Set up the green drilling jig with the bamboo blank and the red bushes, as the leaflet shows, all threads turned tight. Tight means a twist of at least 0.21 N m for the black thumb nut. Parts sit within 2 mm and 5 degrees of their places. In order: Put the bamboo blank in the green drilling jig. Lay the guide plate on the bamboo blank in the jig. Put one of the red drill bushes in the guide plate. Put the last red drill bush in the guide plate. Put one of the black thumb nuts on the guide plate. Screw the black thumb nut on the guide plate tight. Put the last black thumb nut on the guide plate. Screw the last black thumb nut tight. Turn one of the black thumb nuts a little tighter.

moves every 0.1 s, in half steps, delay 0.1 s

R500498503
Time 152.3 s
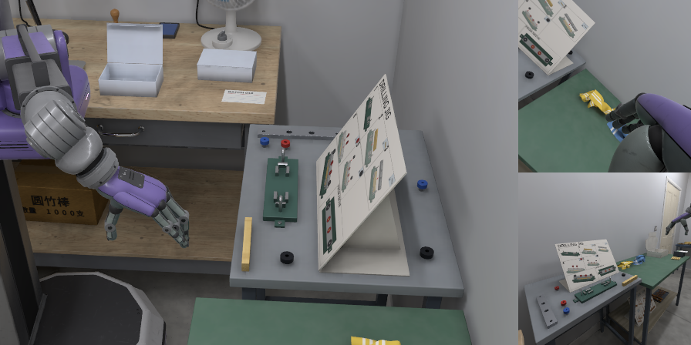C534 R459672465500600500600500505093t515490622i521603619m504605623r487605619l472601598e423628483

hold
Ri501500500r500493502l500498501
Ri502500500m501500500r500464501l501481507
Rm502500500r501442485l504457503
Rm502500500r503438464l509439482
Ri501500500r504460461l509450468
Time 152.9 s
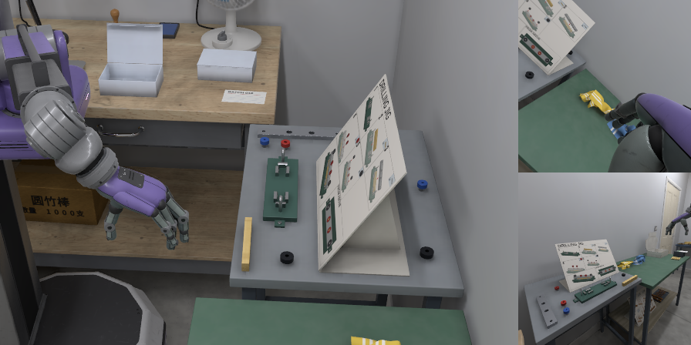C534 R459672465500600500600500505093t515490622i523603619m505605623r487572621l473583605e423628483

Rr503483471
Rl503492483
Rr500498494
R504506509t500504500i500497501m500496500r500499497l501500497
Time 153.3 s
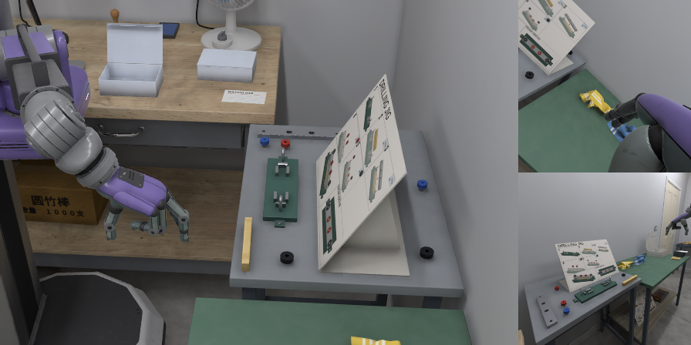C534 R459672465500600500600500505093t515490622i524603619m506605623r491532581l481533574e423628483

R510516525t500507500i500494502m500493500
R519532545500502500500t500510500i500491503m500490500l501500499
R526544562t500511500i500492502m500489500
R535554578500502500500t500511500i500491502m500489500
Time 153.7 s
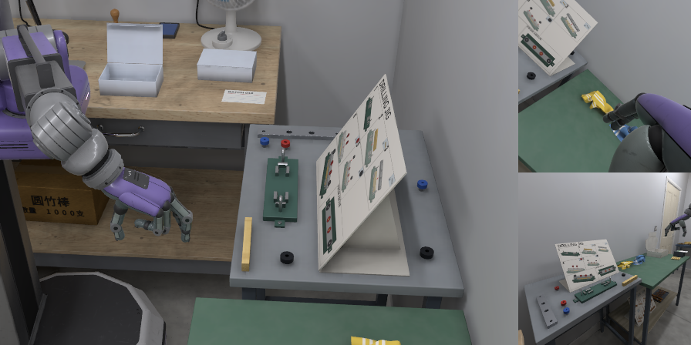C534 R461675469500600500600500505087t515497622i524598621m506599623r491531578l481533571e424631487

R538560586t500512500i500491501m500489500
R541566593500502500500t500510500i500490501m500489500
R541566593500504500500t500507500i500489500m500488500
R539568595t500506500i500489500m500488500
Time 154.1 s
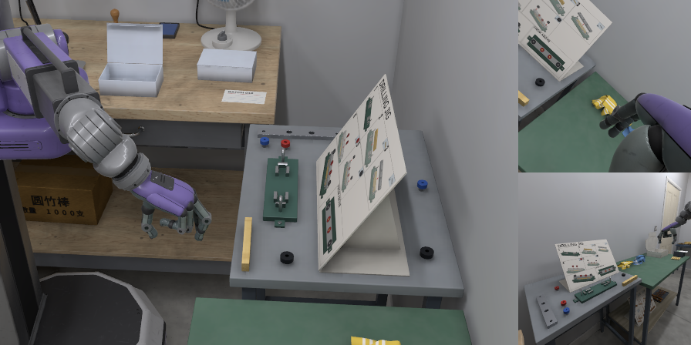C534 R470689488500600500600500503058t515511622i524585623m506583623r491531578l481532571e431644507

R541568593t500505500i500489500m500495500
R540570592500502500500t500505500i500495500m500495500
R540570592t500506500i500496500
R540570592499502498500t500500499i500497499m500496499
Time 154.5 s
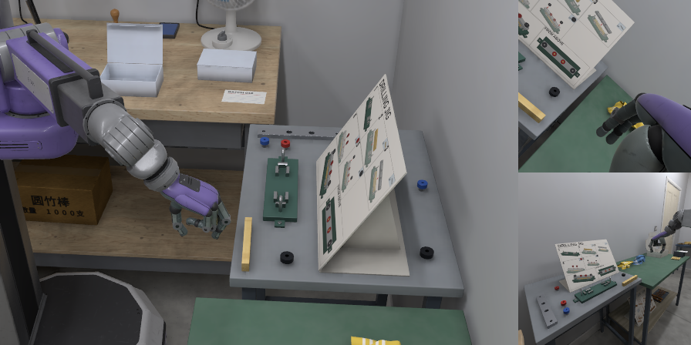C534 R477701503499600500600501502042t515517622i524574623m506575623r491531578l481532571e436653520

R540568592500502497500t501516496i499488498m500489497r500499497l501500498
R540568592502504499500t500498500i500499500m501500500r500500499l501500500
R540566592t500500501i500502501m500502501r500501500
R540564592500502500500t500502500i500502501m500502501r500500501
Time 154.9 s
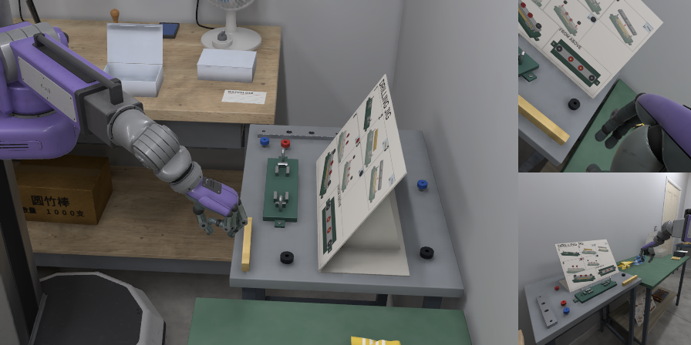C534 R486715521500600500600500500025t516526620i523566622m506567621r491531577l482532569e441665536

R538560590t500501500i500503500m500502500r500500501
R533554579499502498500m500501500
R529550565
R520544547
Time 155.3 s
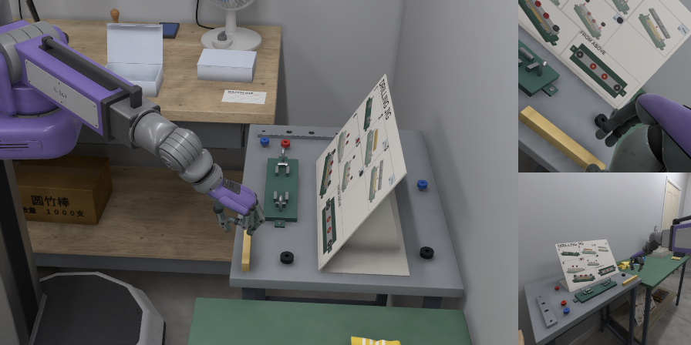C534 R494728538500600500600500498032t516524621i523571623m506571623r491531578l482532570e447675551

R512538528
R504524512
R501512504
hold
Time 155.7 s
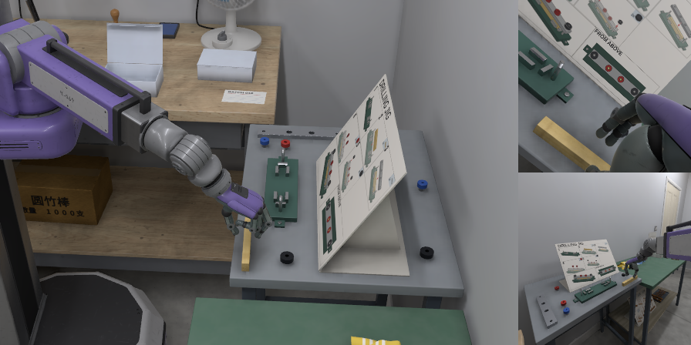C534 R497735545500600500600500498034t515524622i524572623m506572623r491531578l482532570e449682557

hold
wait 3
R498496501
hold
hold
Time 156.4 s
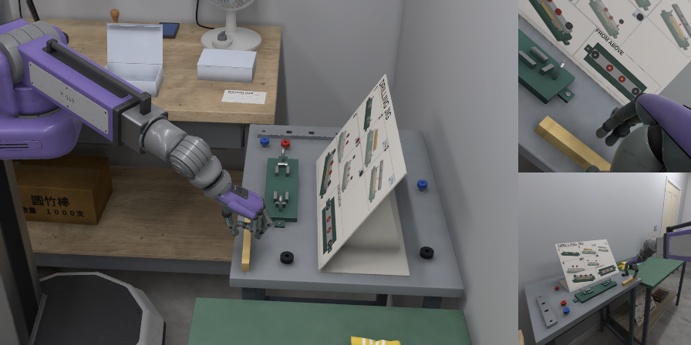C534 R497735545500600500600500498034t515524622i524572623m506572623r491531578l482532570e449682557

hold
R499510498
R499522498501502502500t500501500i500501500m500499500
R499530498t500503500i500497500m500497500
R500530500500500500500i500497500
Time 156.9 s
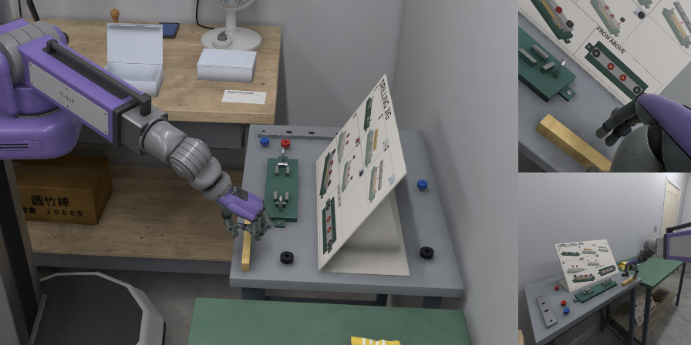C534 R497737545500600500600500498033t515524622i524573623m506572623r491531578l482532570e449683557

R500524500
R500518500i500502500
R500510500t500506499i500499500m500497499r500500498l501500499
Rt499500500m500499500r500500499l501500500
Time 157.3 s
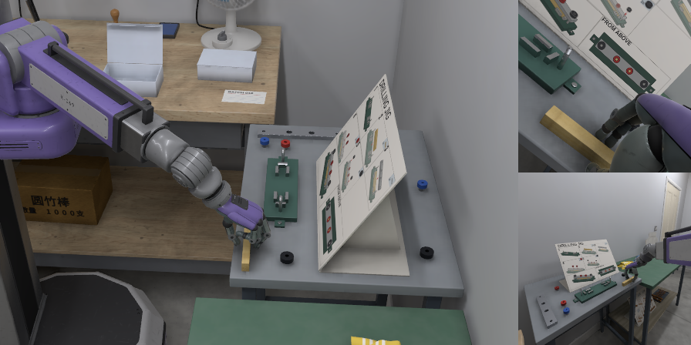C534 R497743545500600500600500498028t516526621i524570623m506569623r491531578l482532570e450688557

Rt500503499i500499500m500498499
Rt501508498i500496500m500495499r500499496l501500497
Rt500501501i500499501m500498501r500500501l500501501
Rt499501501i500497500m500498501r500500501
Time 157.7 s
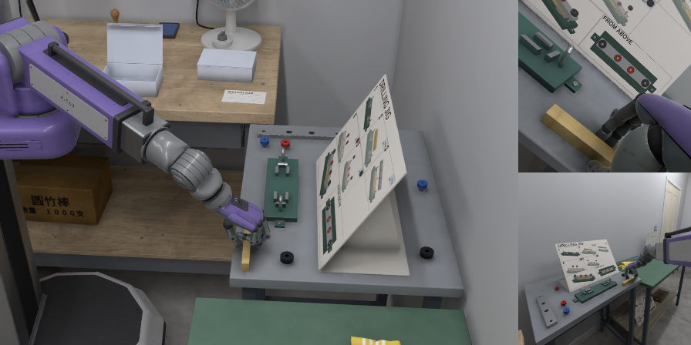C534 R497743545500600500600500498022t516530621i524569623m506566622r492531577l482532570e450688557

Rt499500502i500495500m500498501
Rt500503501i500492499m500495500
Rt500504500i500494499m500495500
Rt500505500i500495499m500495500
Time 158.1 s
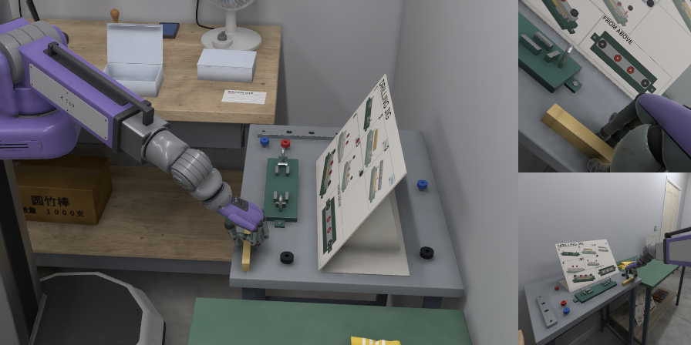C534 R497743545500600500600500498016t515532622i524563623m506563623r492531578l482533571e450688557

Rt500504498i500499500m500498499r500500499
Rt501512495i499496499m500495497r500499497l501499498
Rt502518492i498492498m499492496r500499496l502499496
Rt502519492i498491497m499490495r500499496
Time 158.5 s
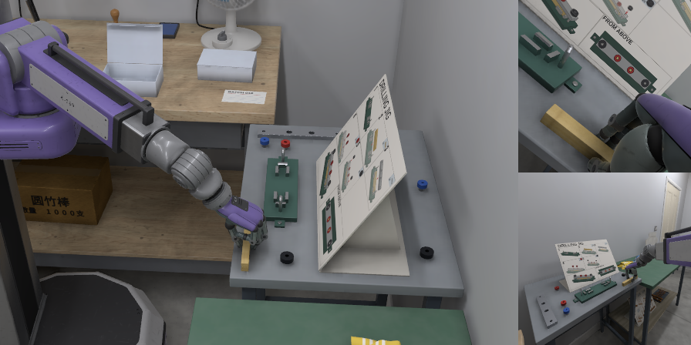C534 R497743545500600500600500498013t515534622i524561623m506561623r492531578l482532570e450688557

Ri499490498r500499496l502499496
Rt502517493r500499496l501499496
Rr500499496l501499496
Rr500499496l501499496
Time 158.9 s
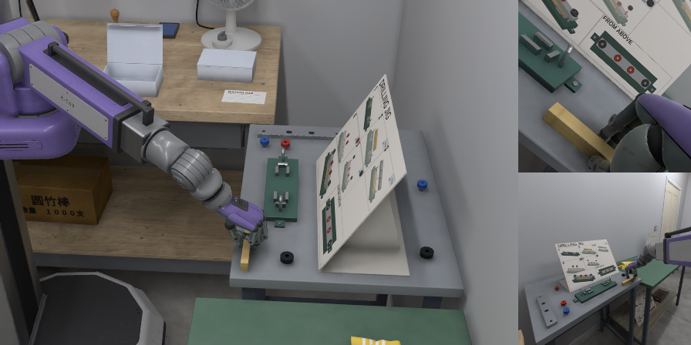C534 R497743545500600500600500498011t515535621i524561623m506561622r492530574l483531565e450688557

Rt502518493m500491496r500499496l501500496
R498490501r500499496
R498472501i498492498r500499496l500500498
R504452512r500499496l500500498
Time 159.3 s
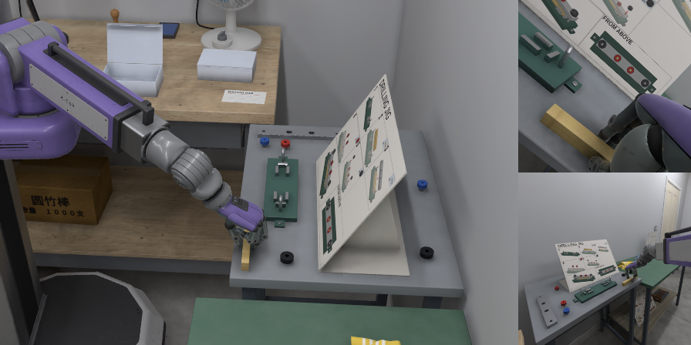C534 R497743545500600500600500498011t515534621i524560622m506560622r492529569l484530560e450688557

R512440535
R523442562
R533456589r500501498l500501499
R539468605500500497500
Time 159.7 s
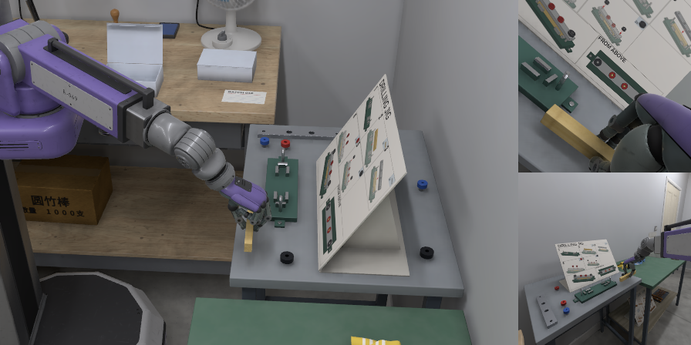C534 R499733551500600500600500497011t515534621i523560622m506560622r492528566l483530558e451679562

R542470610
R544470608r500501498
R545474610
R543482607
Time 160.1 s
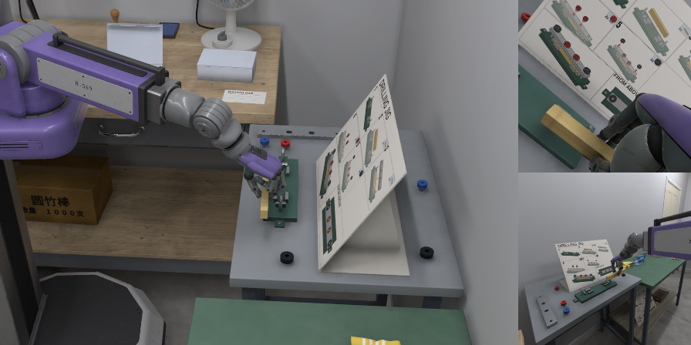C534 R509726574501600499600499497011t515534621i523560622m506560622r492529564l483531556e459673584

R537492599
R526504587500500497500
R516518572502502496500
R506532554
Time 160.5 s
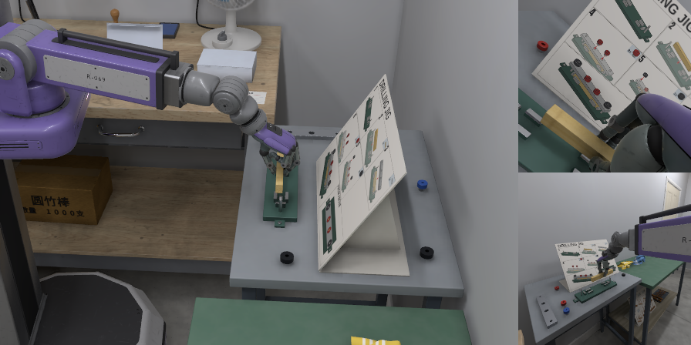C534 R516725591501600499600499497011t515534621i523560622m506560622r492529564l483531556e463673595

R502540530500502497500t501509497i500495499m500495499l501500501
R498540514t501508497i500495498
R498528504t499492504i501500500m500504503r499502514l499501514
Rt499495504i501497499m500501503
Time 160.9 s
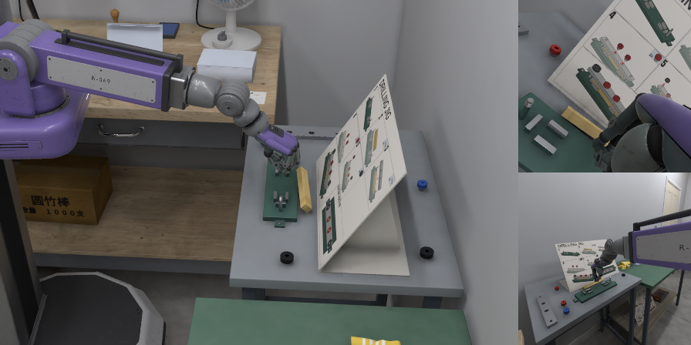C534 R517732599503600499600497496000t516547618i523555621m506553620r492529564l483531556e464679601

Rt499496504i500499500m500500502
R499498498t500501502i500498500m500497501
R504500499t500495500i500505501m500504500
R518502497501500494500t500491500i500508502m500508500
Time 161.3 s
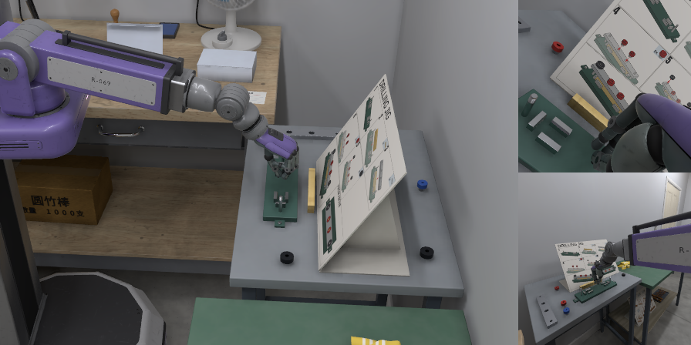C534 R517734599503600500600497496000t515542622i524554621m506554623r491531578l482532570e464681601

R535504495499502488500t500488500i500511502m500512500
R552506491499502484500t500490500i500510501m500510500
R560508492500502483500i500506500
R558508492500502483500i500503500
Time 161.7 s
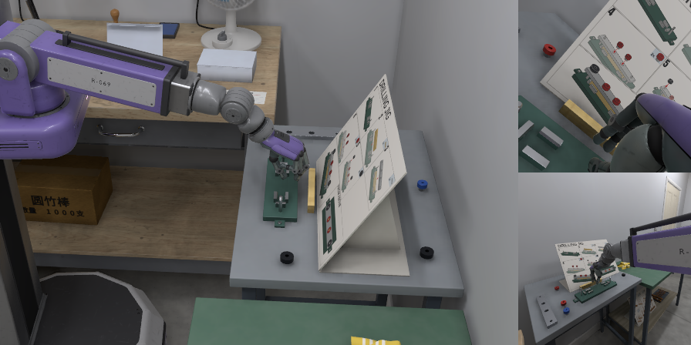C534 R524735598509600499599491495018t515531622i524564623m506565623r491531578l482532570e467683601

R549506493501502484500
R537504494501502487500
R525504494499502491500
R513502498
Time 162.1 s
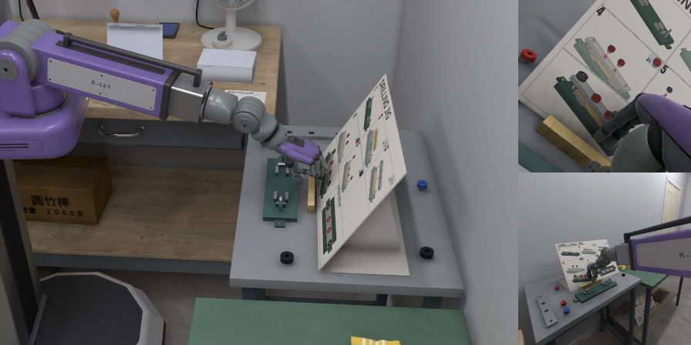C534 R534736596518598499598482494024t515529622i524567623m506567623r491531578l482532570e473687599

hold
hold
hold
R496504498502498499500
R494510499
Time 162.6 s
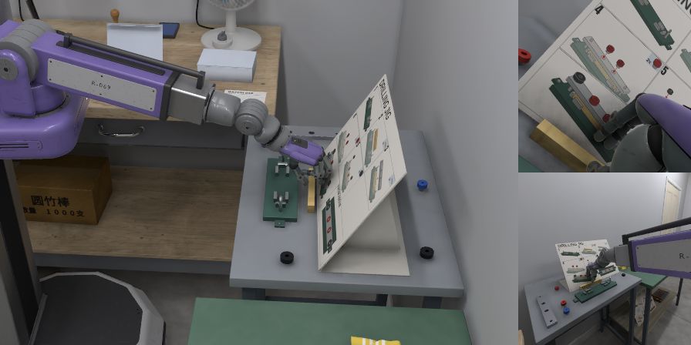C534 R536737596520598498598480493024t515529622i524567623m506567623r491531578l482532570e474688600

R492514499500498500500
R491516501
R490516500
R490516500t500502500i500498500m500498500
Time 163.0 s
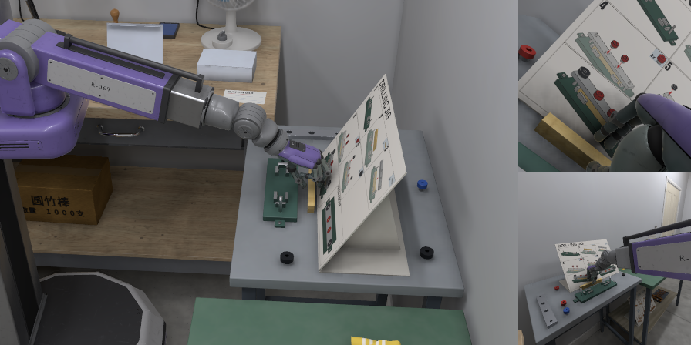C534 R535739596521598499598479495024t515529622i524567623m506567623r491531578l482532570e473690599

R492512499t500504499i500497499m500498499r500500499
R494510499t501510497i499494499m500495498r500499497l501500498
Rt500501500i500498500m500499500r500500499l500500501
Rt500505499i500497500m500497500r500500498l501500500
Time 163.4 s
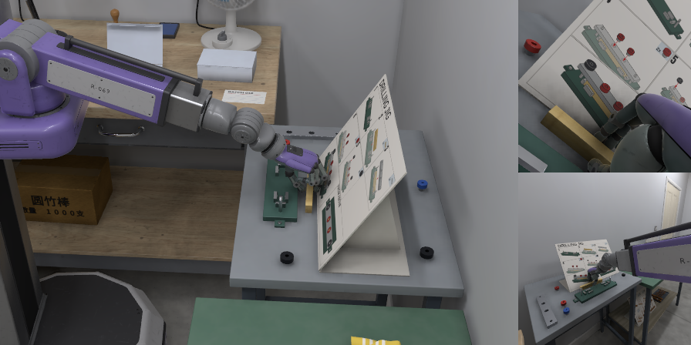C534 R534742596521598499598479495017t515533621i524564623m506565622r491531578l482532570e472693599

Rt501509497i499494499m500495499r500499496l501500497
Rt502515494i499491498m500492497l502499496
Rr500499496
Rt502515494i499491498m499492497r500499496l502500496
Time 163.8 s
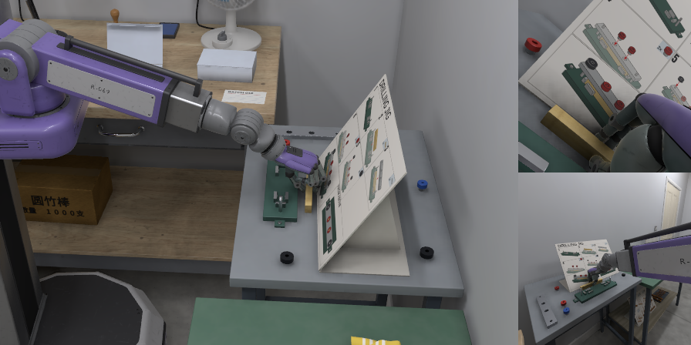C534 R534742596521598499598479495012t516535620i523562623m506562622r492530574l482532567e472693599

Rr500499496l501500496
Rr500499496
Rt501516494r500499496l500499496
Ri499491498r500499496l501500496
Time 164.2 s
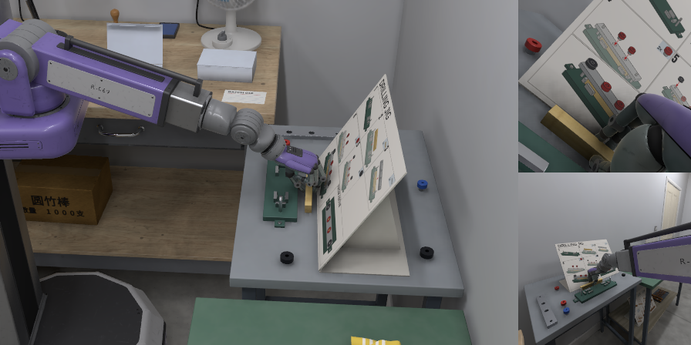C534 R534742596521598499598479495011t516535620i524562623m506562622r492529571l483531562e472693599

hold
R499490498t502516494r500500496e499492498
R499474498e500476500
R500460500e500462500
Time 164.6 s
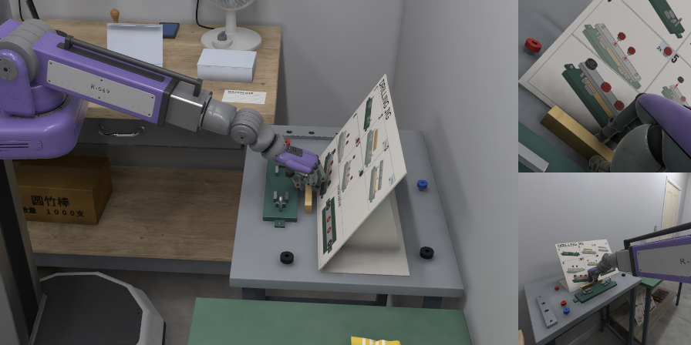C534 R534742596520598499598479495011t515535621i524561623m506561622r492528567l484531558e472692599

R498458501r500500497e500460503
R498468501e498470501
hold
R499496498
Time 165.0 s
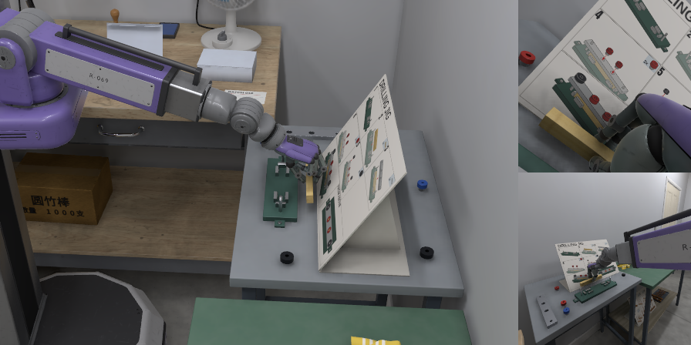C534 R534735596521598499598479495011t515535621i524561622m506561622r492528565l484531557e472685599

hold
hold
hold
R493486500
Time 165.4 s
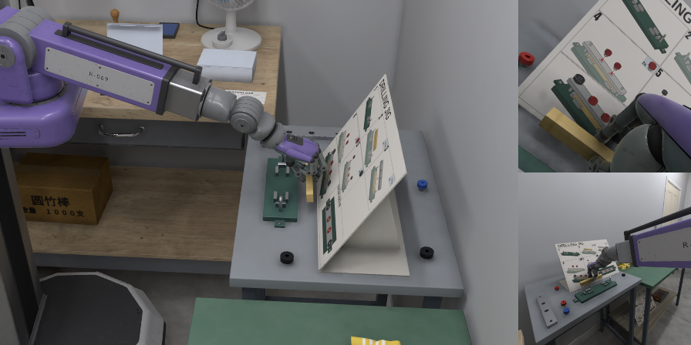C534 R534734596521598499598479495011t515535621i524561622m506561622r492528565l484531557e472685599

R485476503501500502500
R466476507502500506500
R448486509502502510500
R441492510501502512500
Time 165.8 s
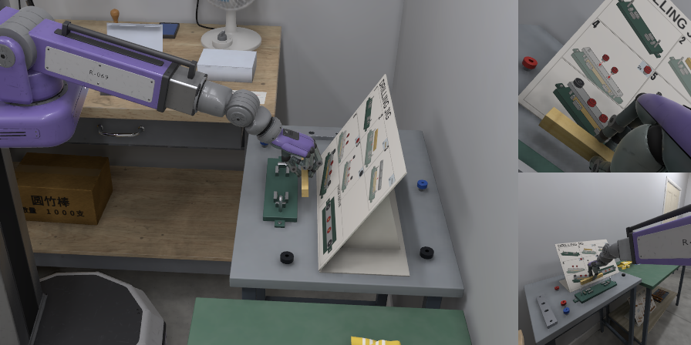C534 R529731597518598499598482494011t515535621i524561622m506561622r492528565l484531557e470682600

R444494507500502510500
R455500505500500507500
R465510502502500506500t503518493m500494498
R480516499
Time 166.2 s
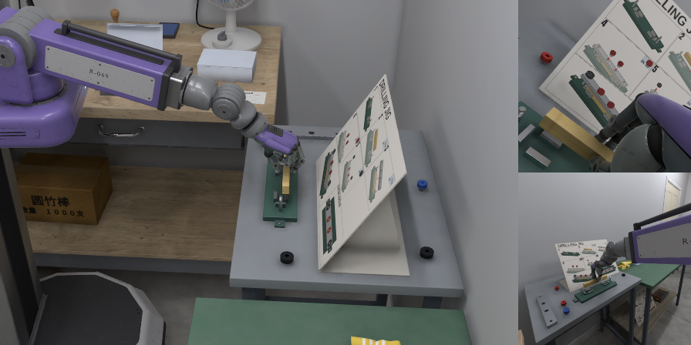C534 R519731599512599500599488493011t515535621i524560622m506561622r492528565l484531557e462679602

R492516499
R497510500
hold
hold
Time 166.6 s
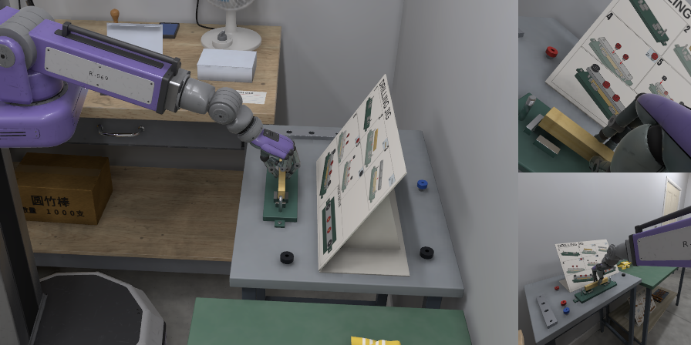C534 R517734599511599500599489493011t515535621i524561623m506562622r492528565l484531557e460681602

hold
R500500500498502501500
R500502500497502500500
R498504501497502500500
R497506500497502500500
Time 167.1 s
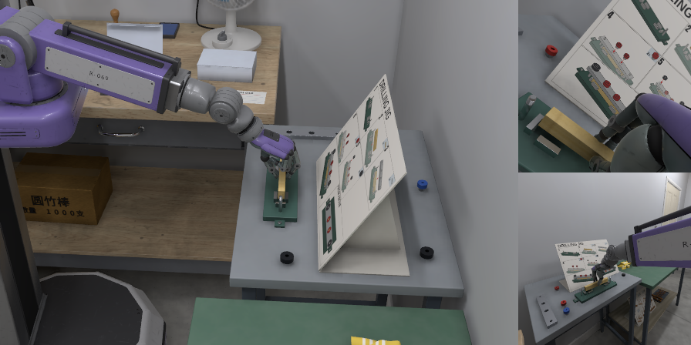C534 R517734599511599499599489492011t515535621i524561623m506562622r492528565l484531557e460681602

R499510498
R499510498
R499510498
R499510498
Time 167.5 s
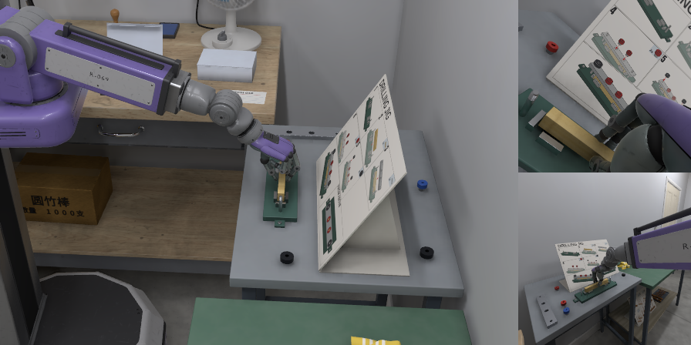C534 R517736599511599498599489492011t515535621i524561623m506562622r492528565l484531557e460683603

R499512498
R500510500
R500508500
hold
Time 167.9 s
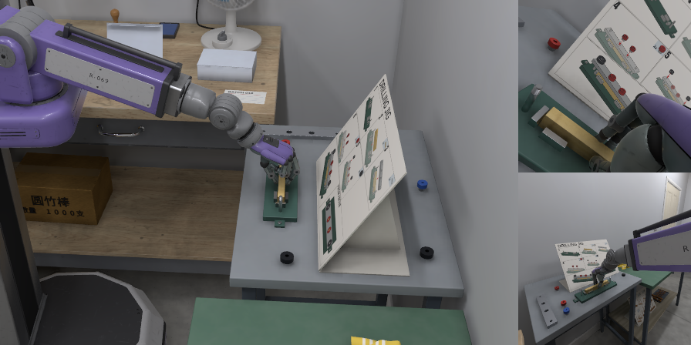C534 R517739599511599498599489492011t515535621i524561622m506562622r492528565l484531557e460685603

hold
Rt503514495i499495499m500495498l501500500
R499498498t501505498i499498499m500498499r500500499l500501500
R499496498t500499500i500501500m500501500r500500501l500500501
Rr500500501l500500501
R500496500t500499500i500501500m500501500r499500500
R500492500i500501500m500501500r500500499
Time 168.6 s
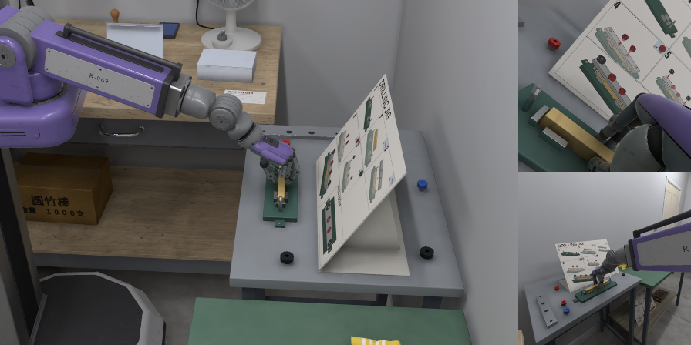C534 R517739599511599498599489492014t515533621i524562623m506563622r492528566l483531557e460685603

R500478500501500504500t500498500i500503500m500503500
R499462498501500509500t500493500i500508500m500507500r500500503l500500504
R500448500502500510500t500493500r499501505
R502442499502500513500l499500509
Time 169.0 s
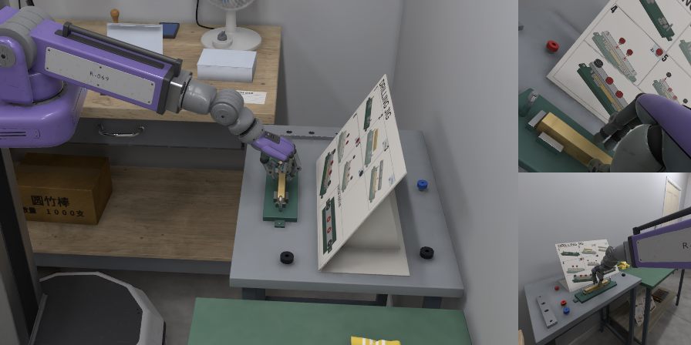C534 R517735599508600498599492492020t515531621i524565623m506566622r492528566l483531558e461681603

R502448499501500512500r500501503l499500505
R502460499501500509500r500501503l500500506
R499478498r500501503l500500505
R499490498r500501503
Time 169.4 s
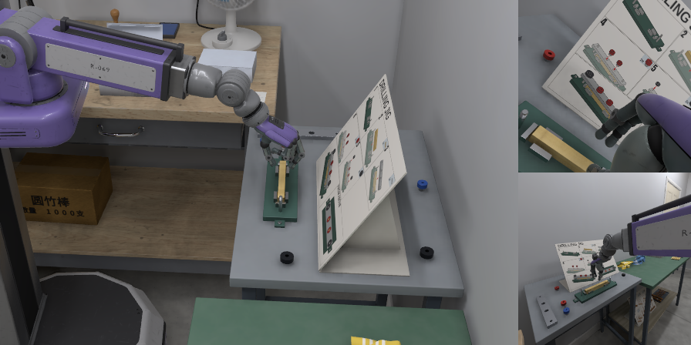C534 R517725599501600499600499492030t514526621i524570623m506570622r492529572l482531565e464672602

Rr500501503l500501502
Rr500501503l500501502
hold
Rt501499501i500502501m500500501
Rt500491502i500510500m500506501r499501506l500501502
Rt500479503i499521499m500517502r497512526l499505514
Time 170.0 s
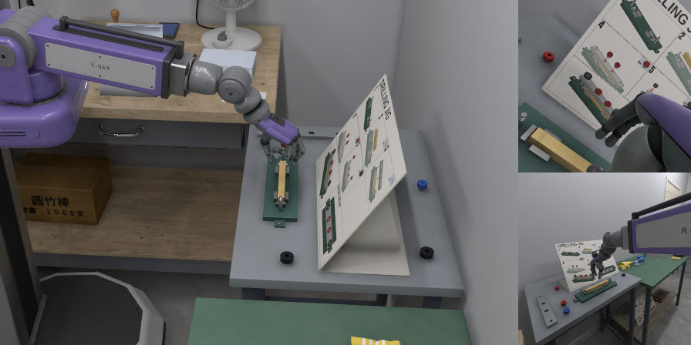C534 R517724599500600500600500492030t515525621i524571623m506570623r492531578l482531569e465671602

Rt500471500i498528496m499526501r496535541l494525532
Rt501474499i498524496m498527500r495560537l490552532
Rt500483498m498520499r496557519l491560517
Rm499511498r500538502l495547499
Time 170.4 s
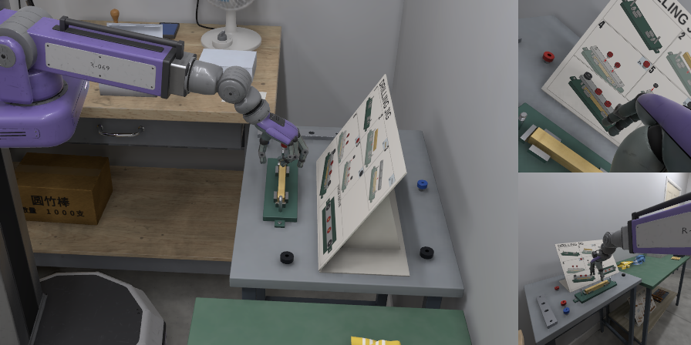C534 R517724599500600500600500492083t515498623i522598621m505595624r486562619l476553600e465671602

Rt500497499r502520496l500520495
Rm500501499r502510497l500510495
R500498507500494500500t500503500i499497501m500496500r501502498l500496502
R503498522500484500500t500506500i499494502m500493500r500495499l500493503
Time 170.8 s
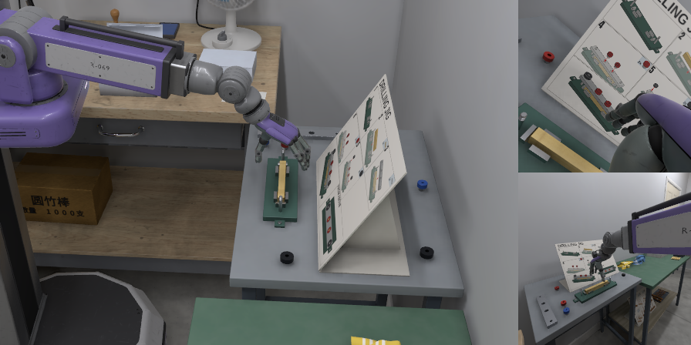C534 R517724599500600500600500492093t515491622i522604619m504605623r487603620l472598600e465671602

R506500540500470500500t500510500i500491502m500490500r500491500l500493503
R510500556500458500500t500511500i500490503m500489500r500490500l501494502
R514500573501448502500t500511500i500491502m500489500r500489500l500494502
R517500588501438502500t500511500i500493501m500489500r500489500l500496502
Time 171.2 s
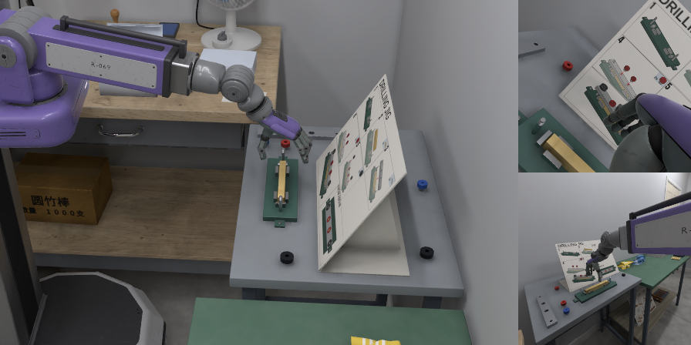C534 R519724606500600499600500510080t515500622i521595621m504595623r488595620l472592603e467671604

R520502598503432500500t500510500i500492501m500489500r500489500l500496502
R519506601502430499500t500508500i500493500m500495500r500495500l500495502
R519510601502430499500t500506500i500493500m500495500r500496500l500497501
R519514601503430500500t500504500i500495500m500496500r500497500l500496501
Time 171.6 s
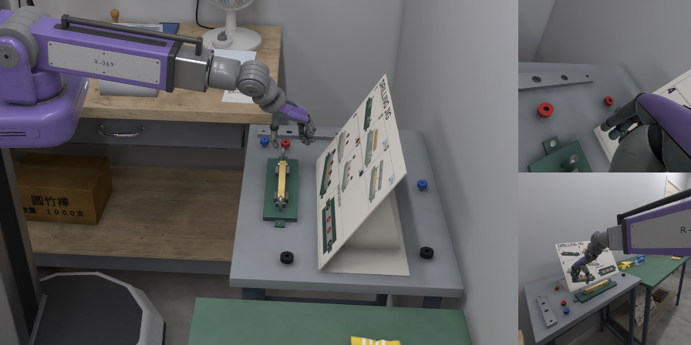C534 R523725624500600499586501551057t515512622i521585623m504583623r488583620l472586605e476672610

R521518600503428500500t500497500i500498500m500498500l500497501
R520520598503430500500t500504499i500494500m500496500
R518520595503432500500t500498500i500498500m500499500
R517516588503436500500t500502500i500499500
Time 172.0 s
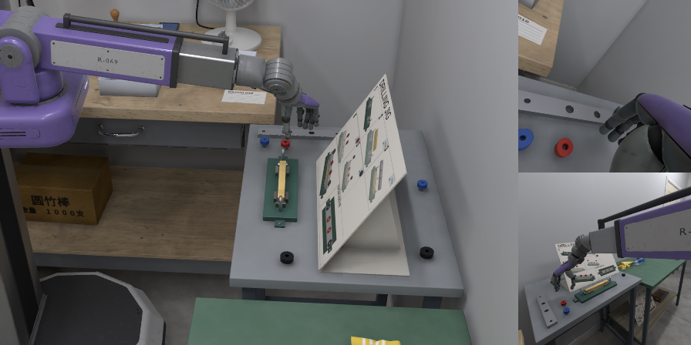C534 R527729644500600499552501585051t515514622i521580623m504580623r488580620l472581607e491675619

R517516576503442500500t500505499i500497500m500499500
R513516564503452500500t500501500i500501500m500501500
R509520548500464500500
R505524528500476500500m500501500
